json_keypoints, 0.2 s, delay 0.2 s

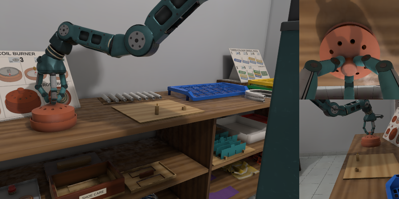R 600 245 100, 0 2 -100, -76 -65 -2, 21, tips 0 -18 153, 16 9 152, -17 10 153. Camera -159 572 274, 65 -73 -22, -74 -67 3
{"arm": {"points": [599.9, 241.9, 219.8, 615.9, 258.1, 100.2, 585.1, 231.5, 99.4], "thumb": [0.0, -17.9, 152.9], "index": [15.6, 9.0, 152.1], "middle": [-17.4, 10.0, 152.9]}}

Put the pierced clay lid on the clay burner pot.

{"arm": {"points": [599.8, 241.9, 219.2, 623.3, 264.7, 99.8, 577.1, 224.8, 98.7], "thumb": [0.0, -30.3, 151.8], "index": [26.4, 15.0, 152.1], "middle": [-27.1, 16.0, 152.0]}}
